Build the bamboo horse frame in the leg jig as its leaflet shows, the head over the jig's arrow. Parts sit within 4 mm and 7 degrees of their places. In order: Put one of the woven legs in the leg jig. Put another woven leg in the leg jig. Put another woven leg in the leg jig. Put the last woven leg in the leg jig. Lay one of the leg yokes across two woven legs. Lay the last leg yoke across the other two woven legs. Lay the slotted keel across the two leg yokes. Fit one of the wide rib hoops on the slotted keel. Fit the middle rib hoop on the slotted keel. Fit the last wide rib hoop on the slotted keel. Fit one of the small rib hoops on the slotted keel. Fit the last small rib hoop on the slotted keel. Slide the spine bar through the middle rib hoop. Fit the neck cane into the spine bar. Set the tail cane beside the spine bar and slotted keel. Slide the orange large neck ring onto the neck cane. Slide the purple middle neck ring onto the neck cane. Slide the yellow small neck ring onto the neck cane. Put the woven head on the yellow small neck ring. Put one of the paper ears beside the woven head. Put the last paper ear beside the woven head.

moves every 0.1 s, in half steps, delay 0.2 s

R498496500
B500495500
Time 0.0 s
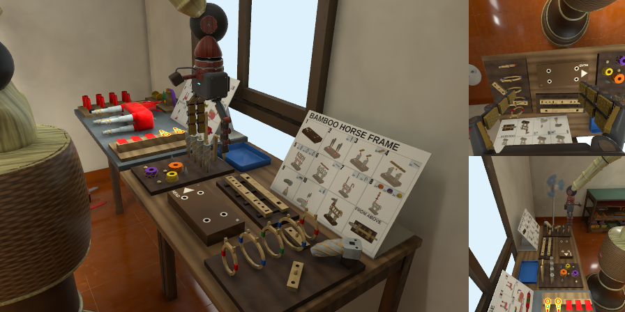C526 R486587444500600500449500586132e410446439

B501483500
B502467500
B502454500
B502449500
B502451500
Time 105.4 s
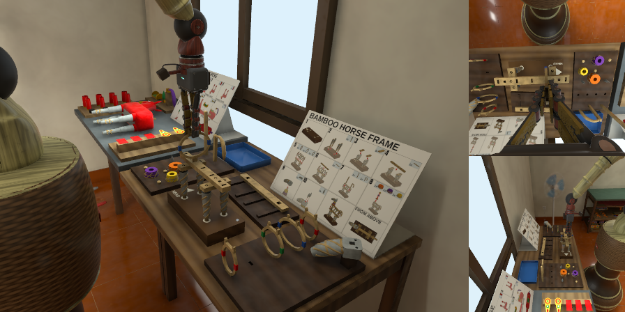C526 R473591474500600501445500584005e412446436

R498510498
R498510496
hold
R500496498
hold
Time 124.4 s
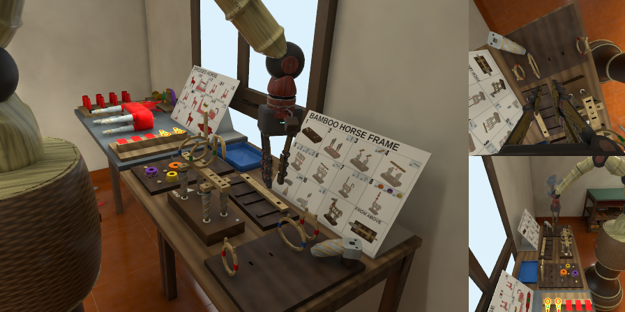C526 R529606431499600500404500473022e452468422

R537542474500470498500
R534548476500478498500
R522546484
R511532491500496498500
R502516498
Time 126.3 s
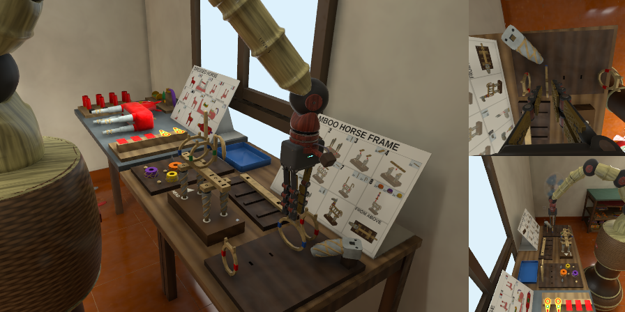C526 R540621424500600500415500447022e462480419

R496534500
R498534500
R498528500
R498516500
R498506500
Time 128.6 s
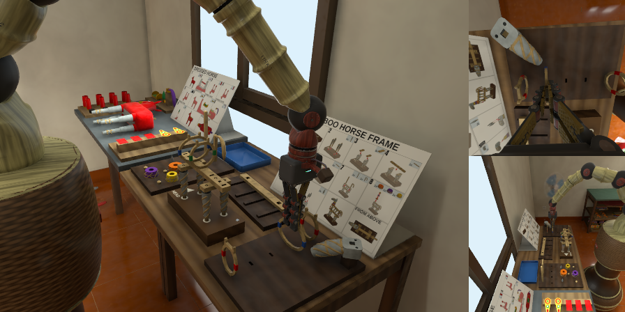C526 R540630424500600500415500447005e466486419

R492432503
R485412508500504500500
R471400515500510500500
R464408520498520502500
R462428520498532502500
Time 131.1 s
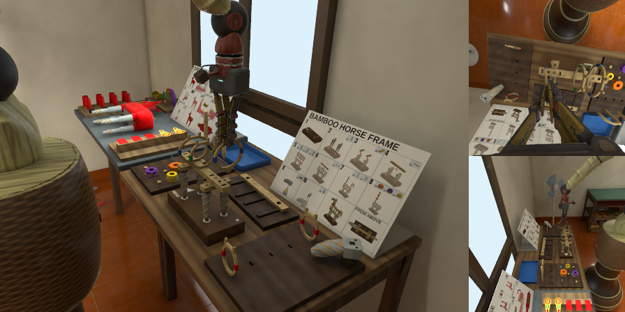C526 R495585449501600500436501577005e419446426

R456510521500514502500
R475518513
R490516501
R500508498
hold
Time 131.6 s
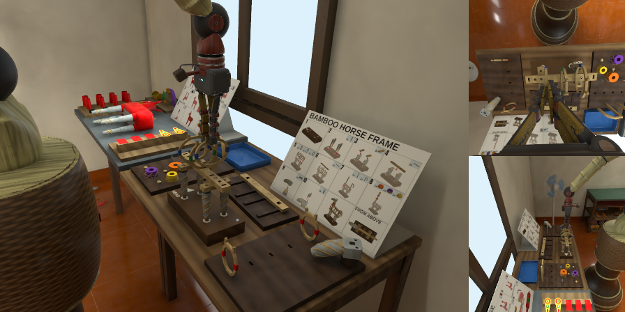C526 R487588453500600500446500584005e416446428

R498496498
hold
hold
hold
R500498498
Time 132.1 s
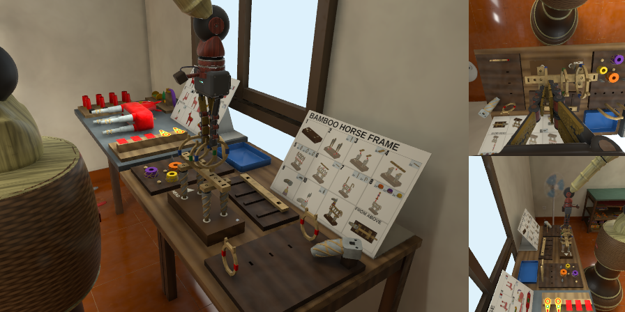C526 R487588453500600500446500584005e416446428

hold
R500498496
hold
hold
hold
hold
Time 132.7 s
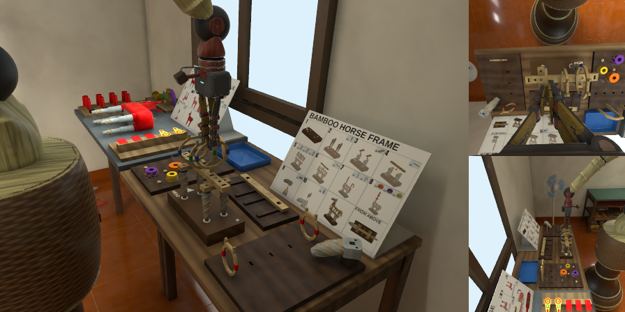C526 R487588453500600500446500584005e416446428

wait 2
R498500500
R496504500
R496506498
R498504498
R498504498
R498506498
R498508498
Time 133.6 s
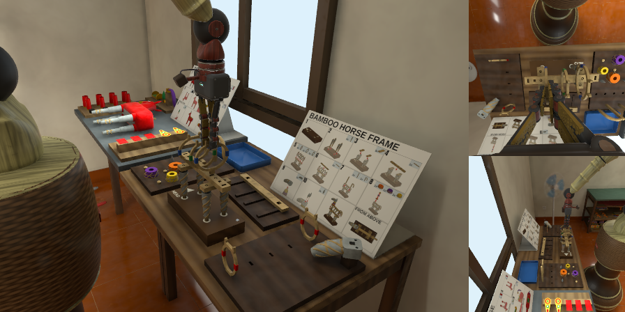C526 R487590453500600500446500584005e417446428

R498508498
R500508498
R498510498
R498510498
hold
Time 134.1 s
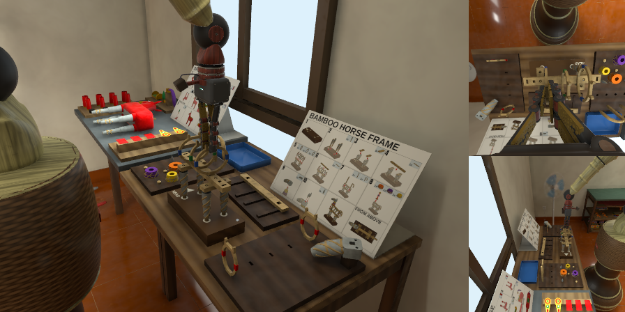C526 R487593453500600500446500584005e419448429

R498498498
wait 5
R498498498500500500516
hold
hold
hold
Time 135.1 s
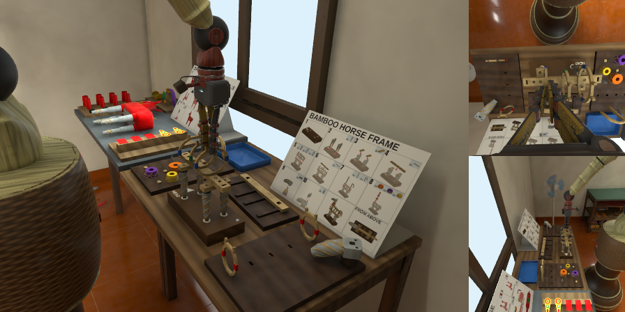C526 R487593453500600500446500584005e419448429

hold
hold
hold
hold
R500496498
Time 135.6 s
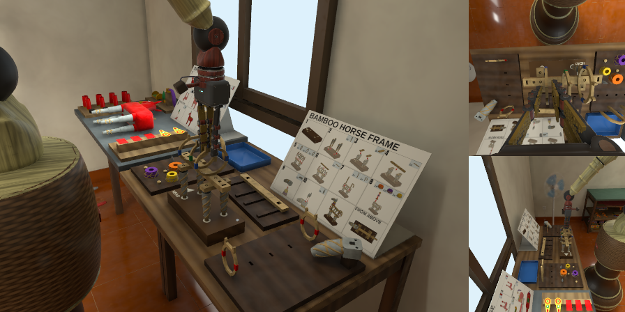C526 R487593453500600500446500584022e419448429

R500480498
R500460498
R499446492
R502444484
R508462463500492500500
R516486440500482500500
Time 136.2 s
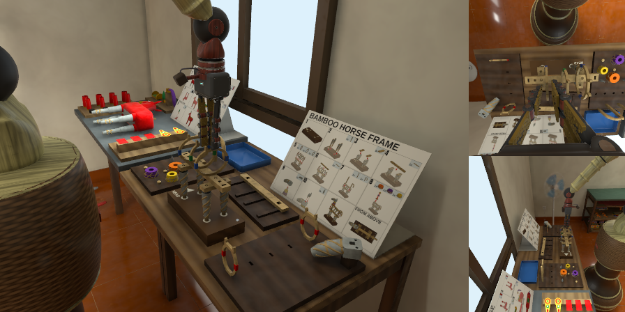C526 R487586452500600500446500584022e414444427

R515508432500470500500
R514514440500464500500
R511516451498460500500
R509518455498460500500
R507518455498460500500
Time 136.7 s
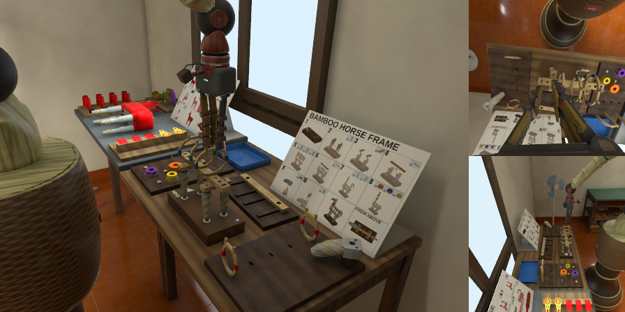C526 R490585439500600501429499571022e416445422

R507518455500460498500
R510518457500460498500
R510520457500460498500
R510520459498460500500
R510522459500460500500
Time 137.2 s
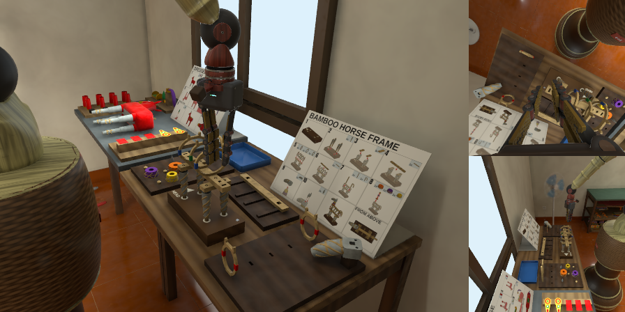C526 R493590428500600500409500542022e421447418

R508522459500460500500
R506524457500460498500
R506522459498460498500
R508524461498460498500
R508526463500460498500
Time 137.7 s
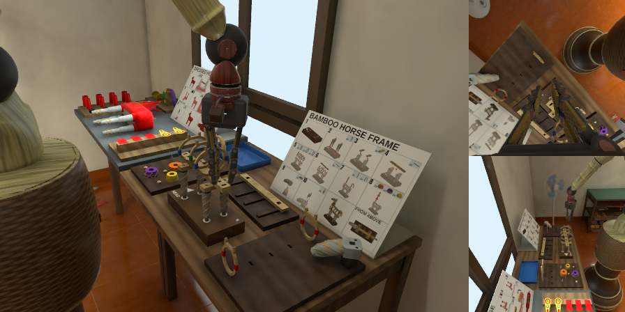C526 R496597417500600501400500507022e426450415

R508528463500460500500
R506530465500460500500
R507532467500460498500
R505534467500460498500
R503538468498460498500
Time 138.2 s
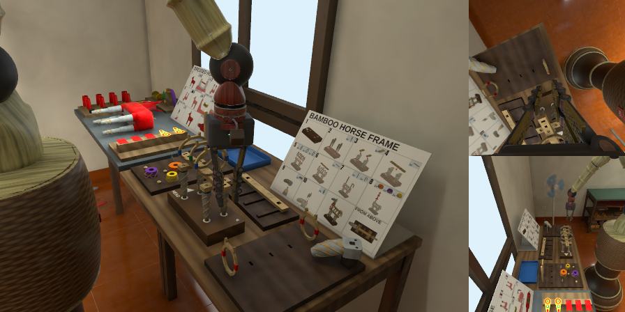C526 R499605408500600500404500472022e433455410

R505546471498468498500
R503556476500480500500
R502550484500492500500
R499536492
R498516498
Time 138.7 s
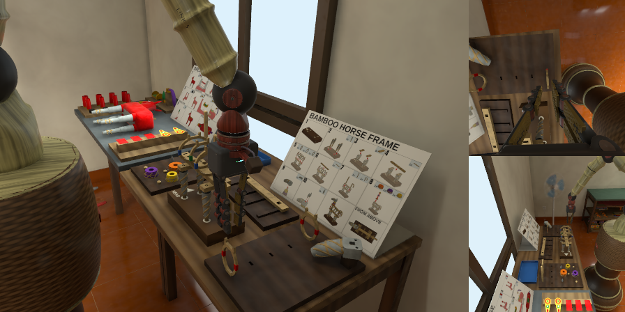C526 R500617400499600500415500448022e441463406

R494504501500500498500
hold
R498496500
hold
hold
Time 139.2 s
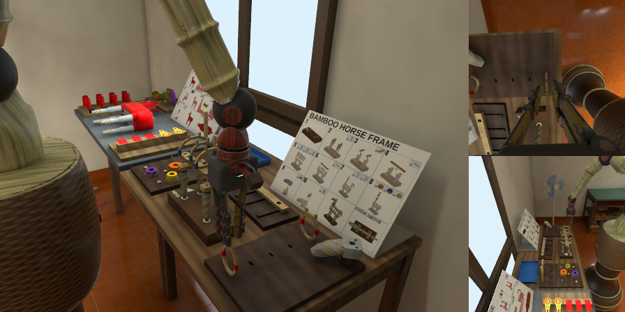C526 R500621400500600500415500448022e443464406

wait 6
R496496502
hold
hold
R498496500
hold
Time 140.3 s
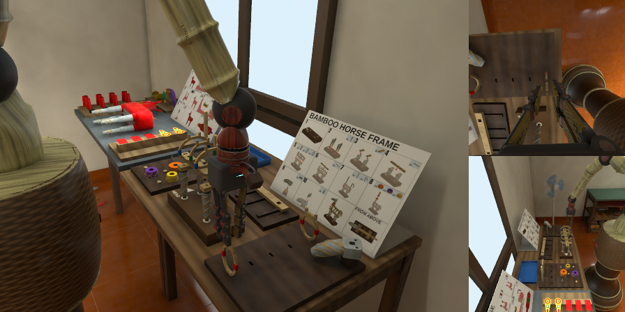C526 R500621400500600500415500448022e442464406

R498500500
R498514500
R498526500
R496536500
R496534500
R496526502
R498512502
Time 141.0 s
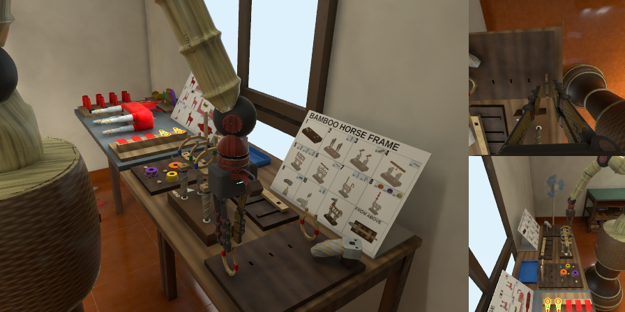C526 R500627400500600500415500448022e447469406

R498502500
hold
hold
hold
R498498502500500500478
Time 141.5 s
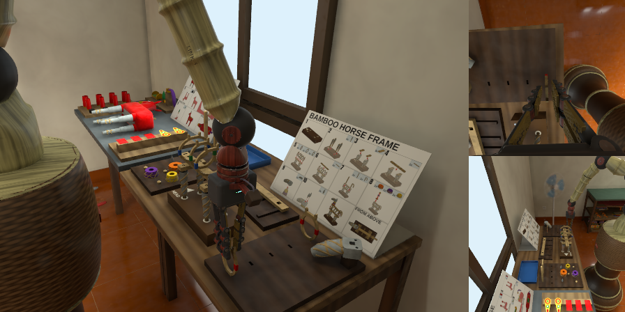C526 R500630400500600500415500448022e448470406

hold
hold
hold
hold
hold
hold
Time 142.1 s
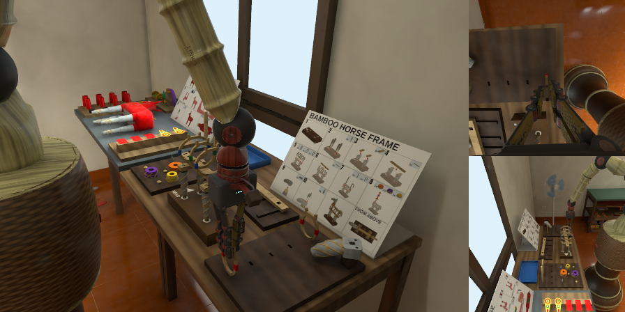C526 R500630400500600500415500448006e448470406

hold
hold
hold
hold
hold
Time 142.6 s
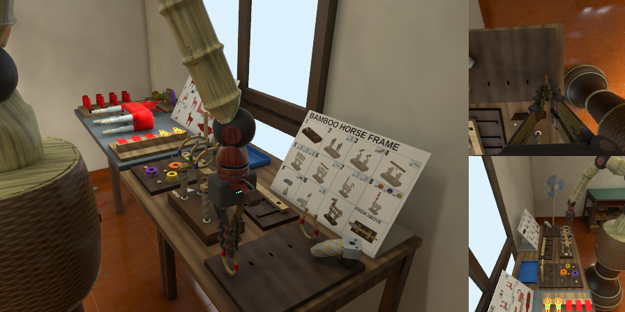C526 R500630400500600500415500448005e448470406

R498492500
R498480500
R498464500
R498442500
R496420502
R495400507
R493390511
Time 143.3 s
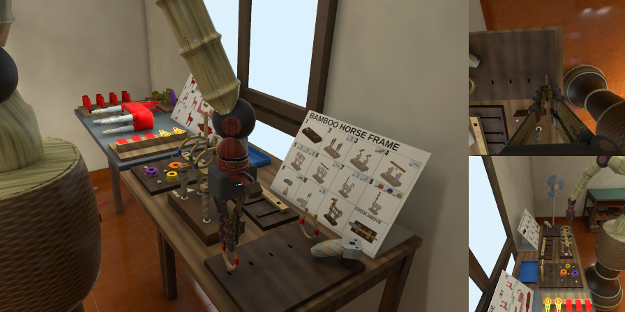C526 R500622400501600500415501448005e442464406

R494384517
R490386523500504502500
R487388532500514502500
R484394538500524502500
R480404542500532502500
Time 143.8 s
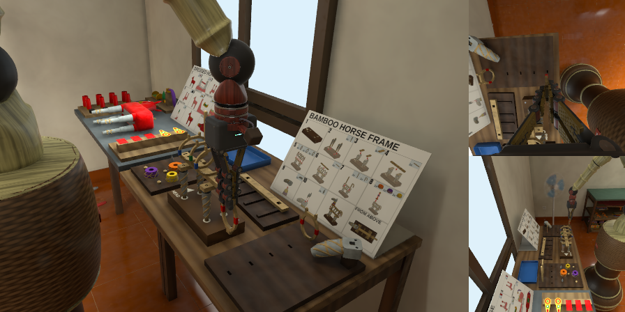C526 R498595404501600500414501449005e424449410

R479418548500538502500
R476430555500540502500
R472438563500540502500
R469448570502540500500
R468458576502542500500
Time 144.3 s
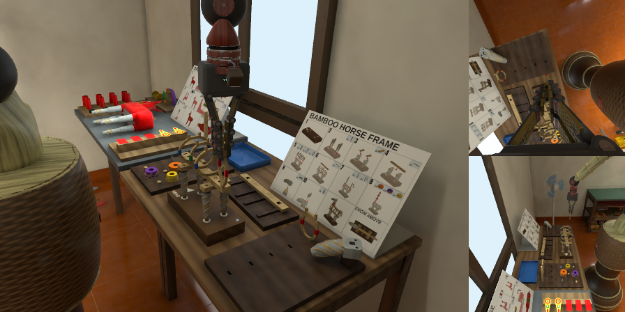C526 R494574415500600499403500477005e409441415

R466468578502542502500
R466476582502540502500
R466480582502540502500
R464482582502540502500
R464482582502540500500
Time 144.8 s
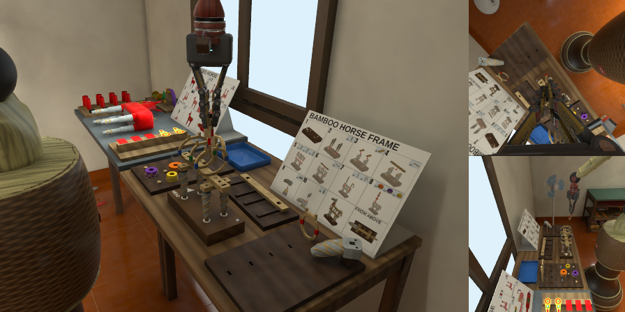C526 R486566435501600499401501512005e400438419

R464482582502540500500
R464482582502542502500
R464484582502542502500
R464488582502540502500
R464492582502540500500
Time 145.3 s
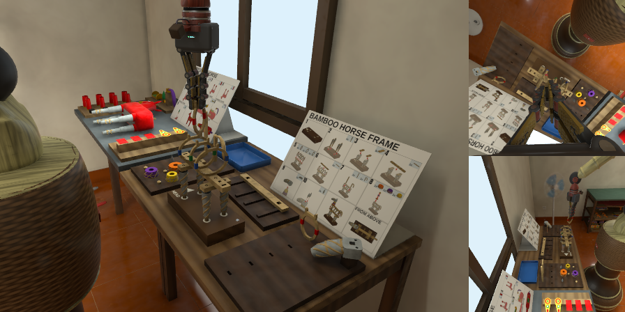C526 R478562455501600499411501546005e395437422

R466502580502540500500
R466516580502540500500
R466536578502540502500
R469558570502536502500
R476580555502528502500
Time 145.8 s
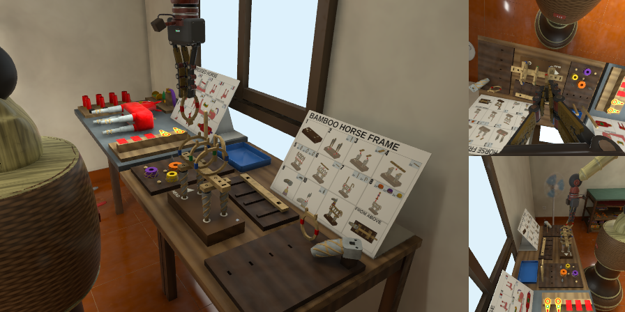C526 R469563476501600499432501573005e396438428

R482590538502516500500
R488584519502508500500
R495568509
R498548500
R498530498
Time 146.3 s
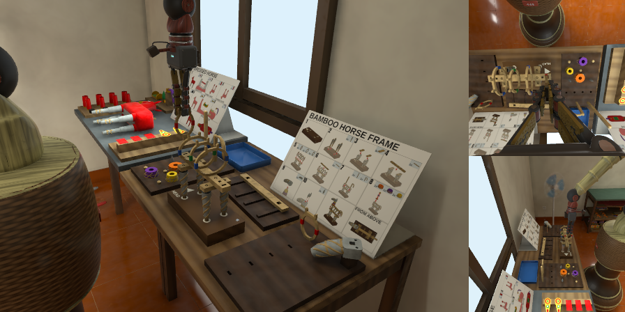C526 R465582487500600499446501584005e405444438

hold
R498502498
hold
hold
hold
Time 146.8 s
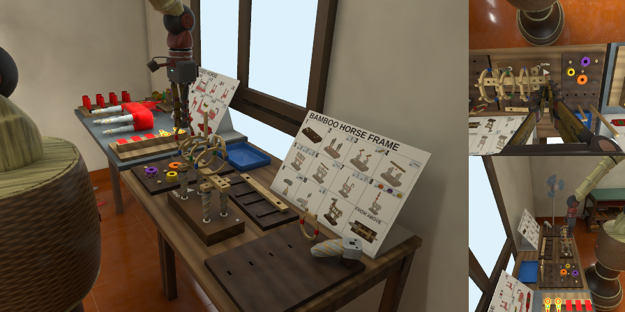C526 R464588487500600500446500584005e407445440

hold
R500496496
R501496494
hold
hold
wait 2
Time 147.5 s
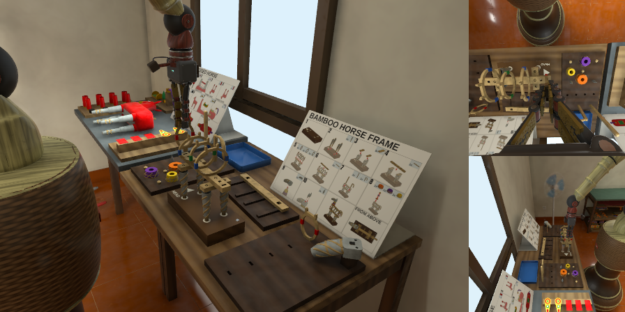C526 R465588487500600500446500584005e407445440

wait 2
R500500498
R500502500502502502500
R498504500
R498502498
R498502498
R500500498
